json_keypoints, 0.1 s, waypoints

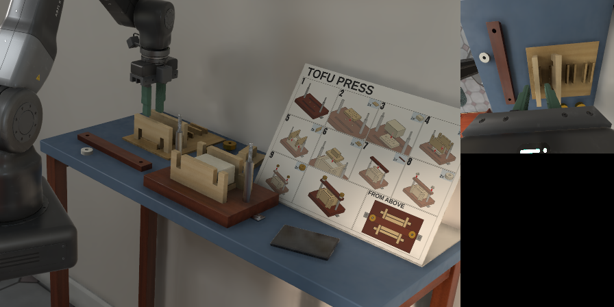R 467 271 100, 0 0 -100, 94 35 0, 30. Camera -157 -1283 698, 44 81 -39, 89 -45 7
{"arm": {"points": [466.9, 271.5, 220.1, 443.3, 262.2, 100.1, 490.2, 279.8, 100.0]}}

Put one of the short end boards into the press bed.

{"arm": {"points": [467.0, 272.4, 213.2, 442.9, 262.7, 93.4, 489.8, 280.3, 93.0]}}
